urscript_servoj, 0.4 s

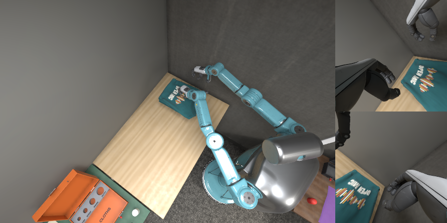R joints 97 1 -17 11 21 -57 -5, 768 -210 333, 14 1 -99, 98 11 14, 25, tips 15 27 125, 21 67 125, 4 67 125. L joints 100 -16 -65 19 44 -61 32, 719 -21 343, 16 0 -99, -98 10 -16, 25, tips 15 -27 124, 21 -67 125, 4 -67 125. Torso joints 329. Base. Camera 342 477 1385, 31 -28 -91, -69 -72 -2
servoj([1.7014, 0.0212, -0.2968, 0.1934, 0.3579, -0.9891, -0.0897]) # right
rq_move(188) # right
set_thumb([0.015, 0.027, 0.125]) # right
set_index([0.021, 0.067, 0.125]) # right
set_middle([0.004, 0.067, 0.125]) # right
servoj([1.7402, -0.2740, -1.1283, 0.3297, 0.7762, -1.0561, 0.5506]) # left
rq_move(188) # left
set_thumb([0.015, -0.027, 0.124]) # left
set_index([0.021, -0.067, 0.125]) # left
set_middle([0.004, -0.067, 0.125]) # left
set_torso([0.329])
set_base([0.000, 0.000, 0.0000])

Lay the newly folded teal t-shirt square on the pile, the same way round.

servoj([1.6975, 0.0215, -0.2972, 0.1978, 0.3572, -0.9861, -0.0881]) # right
set_index([0.021, 0.068, 0.125]) # right
servoj([1.7600, -0.3171, -1.1147, 0.2279, 0.7919, -1.0183, 0.5052]) # left
set_middle([0.004, -0.068, 0.126]) # left
set_base([-0.101, -0.006, 0.0032])
